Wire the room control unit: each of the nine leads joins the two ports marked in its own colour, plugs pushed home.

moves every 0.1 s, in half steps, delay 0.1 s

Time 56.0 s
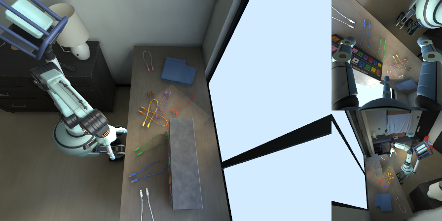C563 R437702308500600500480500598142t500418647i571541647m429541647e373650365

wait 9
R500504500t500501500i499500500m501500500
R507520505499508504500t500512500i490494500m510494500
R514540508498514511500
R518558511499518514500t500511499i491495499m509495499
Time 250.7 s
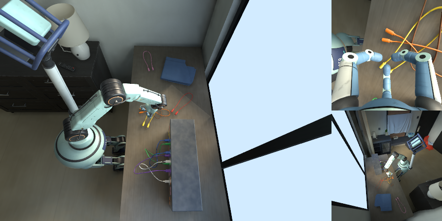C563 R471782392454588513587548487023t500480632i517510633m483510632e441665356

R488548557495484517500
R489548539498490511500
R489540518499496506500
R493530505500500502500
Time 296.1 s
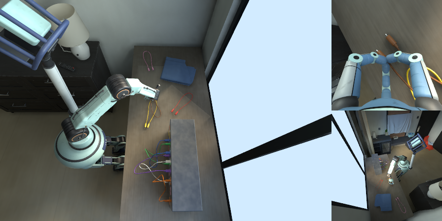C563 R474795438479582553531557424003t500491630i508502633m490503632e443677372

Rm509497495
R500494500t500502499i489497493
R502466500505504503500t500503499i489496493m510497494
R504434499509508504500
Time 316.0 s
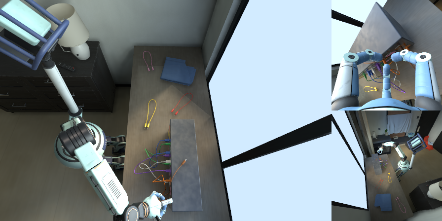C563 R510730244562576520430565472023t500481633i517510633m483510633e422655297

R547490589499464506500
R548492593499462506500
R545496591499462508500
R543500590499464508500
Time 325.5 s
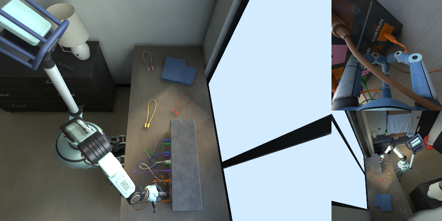C563 R506782248565576500424565500001t500493629i509503633m491503633e433667291

R500516512
R501516514
R500514512
R499510508
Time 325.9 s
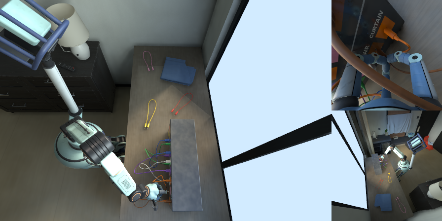C563 R506785250565576500424565500001t500493629i509503633m491503633e434668291

hold
hold
hold
hold
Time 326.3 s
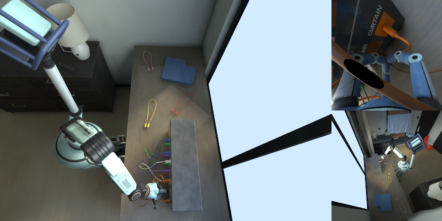C563 R506786251565576500424565500001t500493629i509503633m491503633e435668291

hold
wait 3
R496498501
R494498499
R500498498
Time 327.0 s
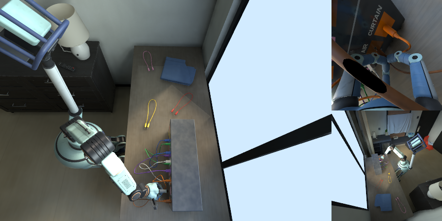C563 R505786251565576500424565500001t500493629i509503633m491503633e435668291

R508500501
R511500502
R510500500
R508500499
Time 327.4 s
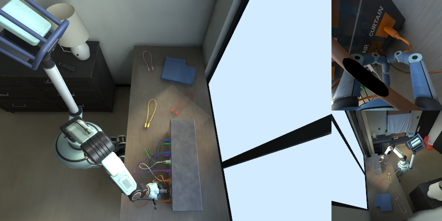C563 R507786251565576500424565500001t500493629i509503633m491503633e435668291

R508500501
R508498501
R508498501
hold
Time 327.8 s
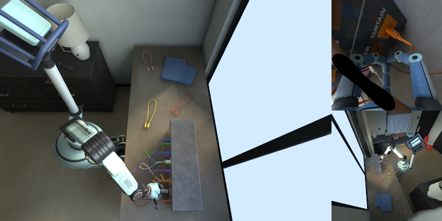C563 R508786251565576500424565501001t500493629i509503633m491503633e436669291

R506500499
hold
hold
hold
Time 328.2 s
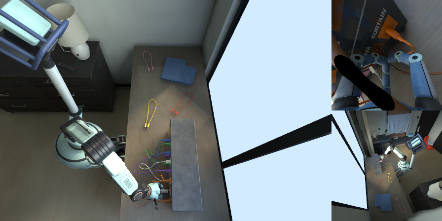C563 R508786251565576500424565501001t500493629i509503633m491503633e436669291

hold
R508500501t500507496i482492485m518492486
R510500500t500512491i476488476m524488477
R514500499t500513490i474487473m526487474
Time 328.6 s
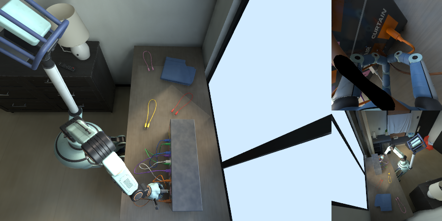C563 R508786251565576500424565501001t500494629i509503634m491504633e436669292

R516500499t500513489m526486473
R514500499t500513490
R514500499i473486472
R514500499
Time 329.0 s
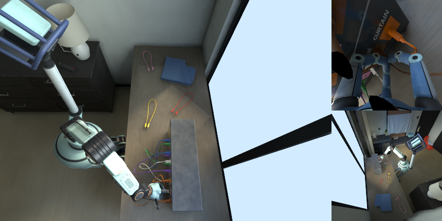C563 R509786251565576500424565500000t500495629i509504634m491504633e436669292

R512500500
R506500499m527485473
R502500498
R498500498t500513490
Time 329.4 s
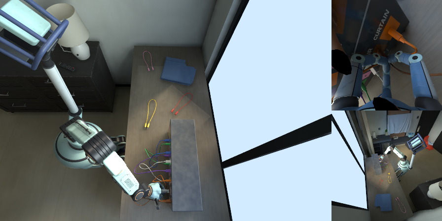C563 R509786251565576500424565500000t500495629i509504634m491504634e436669292

hold
R498500500m527486472
Rt500514489i472486471
Rm527486471
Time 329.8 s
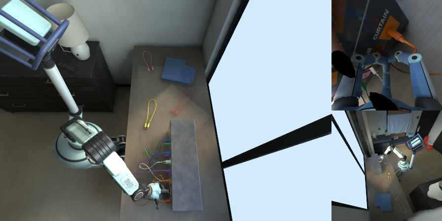C563 R509786251565576500424565500000t500495630i509503634m492504634e436669292

hold
Ri472486470
hold
R498500498t500512490i475487474m525487474
R494500499t500502496i487494486m513494486
Rt500491502i502503496m498503496
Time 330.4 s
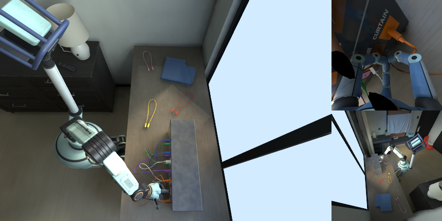C563 R509786251565576500424565500000t500494630i509502635m492503634e436669292

R494500499t500487503i508507498m492507498
Ri509509499m490509499
R494498499m491507501
R492498499i504503501m496502501
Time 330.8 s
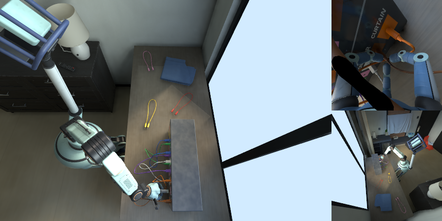C563 R508786251565576500424565500020t500482633i515509632m485509632e436669291

R490498500t500499500i501500501m500500501
R486498501
R480496502
R467490500
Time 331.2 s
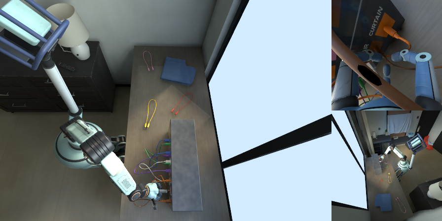C563 R505785251565576500424565500024t500480633i517510633m483510633e435668291

R447484500
R434478514497500505500
R432470539492500510500
R436464563488502514500
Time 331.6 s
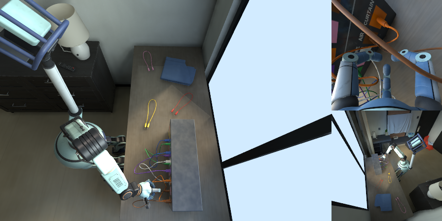C563 R491781254563577497422563499023t500480633i517510633m483510633e427659296

R442462580485502519500
R449466587484500521500
R452468590482500522500
R452472592482500524500
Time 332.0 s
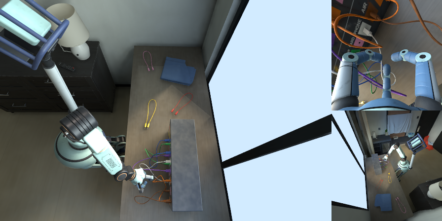C563 R481774269553584488415553494023t500480633i517510633m483510633e420649309

R454478594482498526500
R465488584484498523500
R476498568489496518500
R486504554490496514500
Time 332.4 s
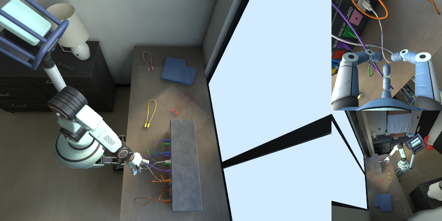C563 R471770289538589477408536487023t500480633i517510633m483510633e408640328

R487506549492498512500
R487510559490496512500
R486516580485494517500
R487520596484494521500
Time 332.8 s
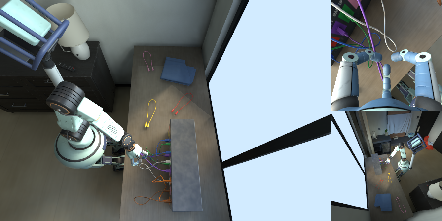C563 R468772303530591470405525481023t500480633i517510633m483510633e407640333

R490524601484494521500
R492526601486494521500
R495524603487494519500
R499522606487494519500
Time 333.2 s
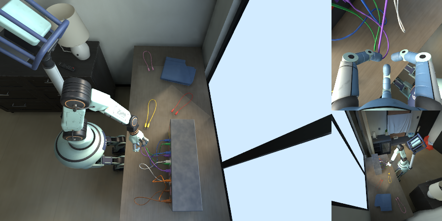C563 R466776322518590461403509476023t500480633i517510633m483510633e413643338

R503522605489496518500
R507522602490498520500
R511520602489498518500
R513522603491498518500
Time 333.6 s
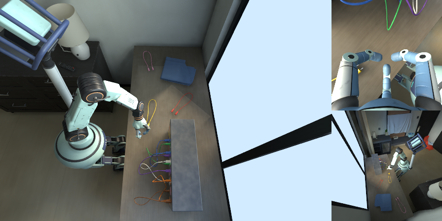C563 R466781344507588453404493473023t500480633i517510633m483510633e423650351

R515524605491498518500
R516524599491498518500
R515524591491498518500
R512526575492498514500
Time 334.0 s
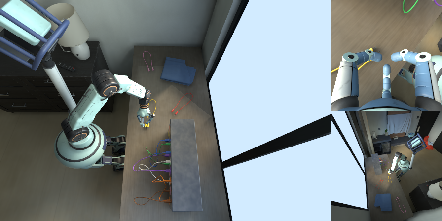C563 R470786369495583445407477473023t500480633i517510633m483510633e434665369

R509532549496498509500
R505536528499500506500
R503534508
R500524498
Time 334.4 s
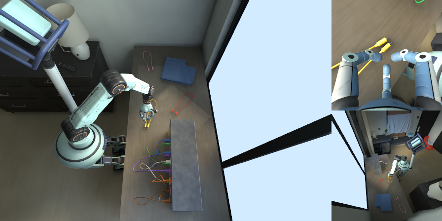C563 R471792376491582443408471473023t500480633i517510633m483510633e437672375

R499512496
hold
hold
hold
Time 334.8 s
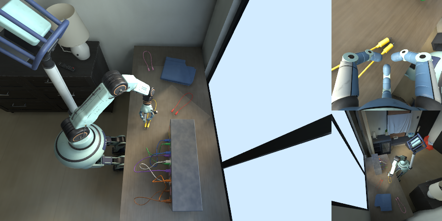C563 R471795375491582444408471473023t500480633i517510633m483510633e439674375

hold
hold
hold
hold
R499514486500498500500
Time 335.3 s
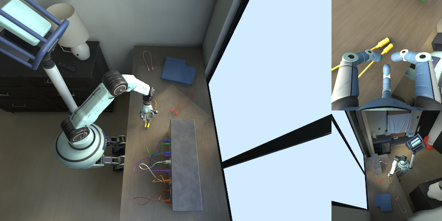C563 R471795375491582444408471473023t500480633i517510633m483510633e439674375

R497530474500496500500
R498532476
R497524484
R499516492
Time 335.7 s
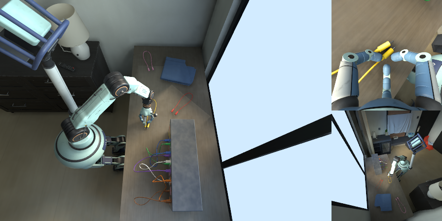C563 R470800371492582443409471472023t500480633i517510633m483510633e440676375

R499510496
R500508498
R500508498t500505501i495498500m504497500
hold
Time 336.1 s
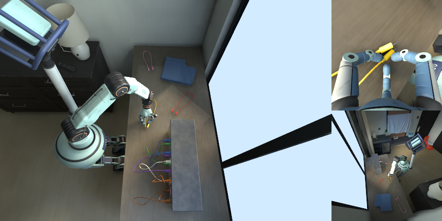C563 R471801371493582444408473471021t500482632i517509633m484510633e441677375

Rt500504501i495498500m504497500
Rt500504500i495497500m505497500
Rt500504500i495497500
Ri495497500m505498500
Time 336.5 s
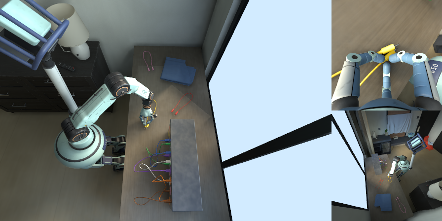C563 R471801371493582444408473471011t500487632i512507633m489506633e441677375

Rt500499500i500500499m505498500
Rm505497500
Rt500502499i496498498m502499498
Rt500505498i493496497m504497496
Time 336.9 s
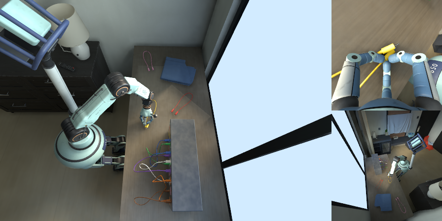C563 R471801371493582444408472472007t500487632i511507632m493505634e441677375

R498504498i493496496m504497495
R498500498
R498494498t500506497i495497498m506496495
R498488498t500506497i496498498m506495494
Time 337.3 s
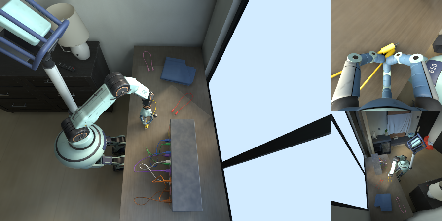C563 R470801370492582444408472472003t500488632i506504630m492505633e441677375

R500482500i495497498m507495494
R500480500t500506497
R500480500m508494494
R500482500
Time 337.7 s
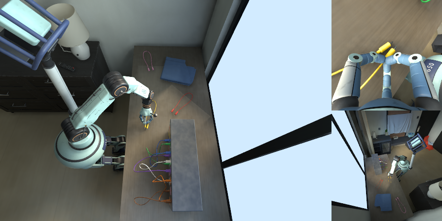C563 R470797370492582444408472472002t500489633i505502630m492506633e439674374

R500486500t500506496i495498497
R500492500
hold
hold
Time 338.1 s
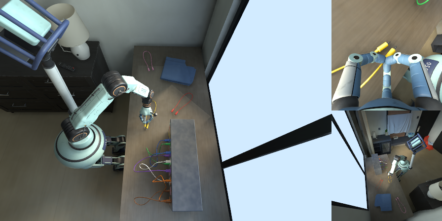C563 R470795370492582443408471472001t500489633i505502630m492505633e439672373

hold
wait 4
R502470500502486502500t500507496m509494493
R506436497505472503500t500507495i494497496m510493492
R507406493506468501500
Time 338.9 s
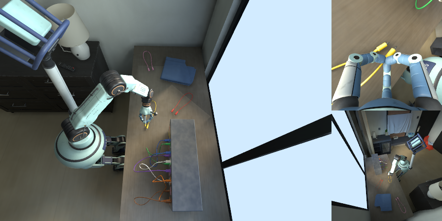C563 R471788370497583444412471462001t500490633i505502630m492506633e435667371

R508390488506468501500
R510382486506468501500
R511380482506468501500t500508494i493496495m511492490
R510378478506468499500t500509494i492496495m513492490
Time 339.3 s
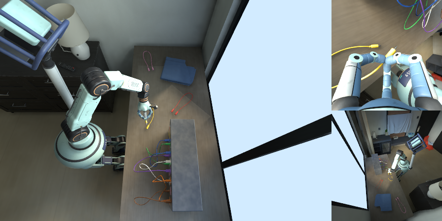C563 R473763367510586450424474440001t500490633i505502630m492506633e420650358

R512382475506470499500t500510493i491495493m514491488
R512380477506470499500
R510380478506470497500i490495493
R510382480505470495500
